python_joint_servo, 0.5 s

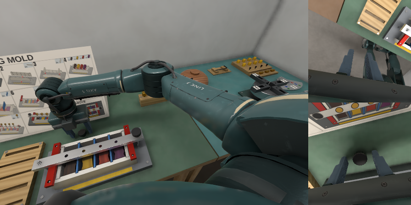R joints 80 2 -91 66 -99 86 -102, 502 38 22, 0 -1 -100, -24 -97 1, 54. L joints 125 76 -101 125 -68 104 -129, 326 311 237, -1 -1 -100, 1 -100 1, 27. Torso joints 397. Base. Camera 99 -44 469, 61 -39 -69, -53 -85 0
right.servo_j([1.399, 0.035, -1.582, 1.152, -1.723, 1.499, -1.780])
right.gripper.move(0.054)
left.servo_j([2.190, 1.323, -1.761, 2.175, -1.194, 1.818, -2.244])
left.gripper.move(0.027)
torso.move(0.397)
base.move(0.000, 0.000, 0.000)

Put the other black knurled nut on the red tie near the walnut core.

right.servo_j([1.392, 0.033, -1.587, 1.146, -1.728, 1.491, -1.781])
right.gripper.move(0.014)
